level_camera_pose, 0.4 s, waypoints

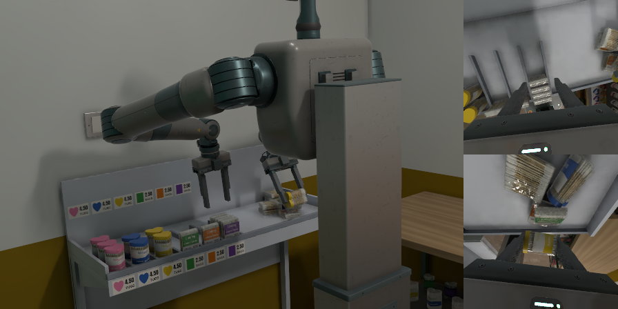R 205 548 1959, 30 85 -43, 88 -8 47, 78. L -79 505 1812, 7 99 10, 84 -11 53, 73. Base. Camera 630, -1 19 98, 100 5 0
R551637740530585457588492547078 L480626703507599510584489553073 B500500500

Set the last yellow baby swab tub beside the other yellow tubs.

R525628736497595469591516539075 L476617710553580528579441519081
